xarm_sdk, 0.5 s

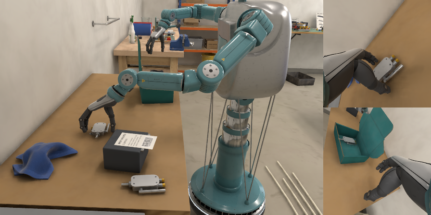R 457 -251 1028, 0 0 -100, 72 70 0, 83, tips 15 -2 124, 22 96 125, 4 96 125. L 646 441 871, 4 14 -99, -100 -5 -5, 85, tips 15 3 124, 21 -96 125, 4 -97 126. Base. Camera 415 1293 1331, 0 -92 -40, -100 -1 2
right.set_servo_cartesian([456.6, -251.4, 1028.1, 179.9, 0.2, 134.3])
right.set_gripper_position(734)
right.move_thumb(15.0, -2.2, 124.2)
right.move_index(21.6, 95.6, 125.4)
right.move_middle(3.8, 95.8, 125.4)
left.set_servo_cartesian([646.3, 441.3, 870.9, -177.3, 7.9, -86.6])
left.set_gripper_position(751)
left.move_thumb(14.8, 3.4, 124.0)
left.move_index(21.4, -96.4, 125.3)
left.move_middle(4.0, -96.5, 125.5)
base.move(0.0, 0.0, 0.0)

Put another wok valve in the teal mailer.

right.set_servo_cartesian([456.5, -251.2, 1028.2, 179.9, 0.2, 134.3])
right.set_gripper_position(735)
right.move_thumb(15.0, -2.2, 124.3)
right.move_index(21.5, 95.9, 125.3)
right.move_middle(3.9, 96.0, 125.4)
left.set_servo_cartesian([645.9, 441.0, 870.5, -177.3, 7.9, -86.6])
left.set_gripper_position(487)
left.move_thumb(14.9, -13.9, 124.1)
left.move_index(21.3, -81.0, 125.4)
left.move_middle(4.1, -82.1, 125.5)
base.move(0.0, 0.2, 0.0)
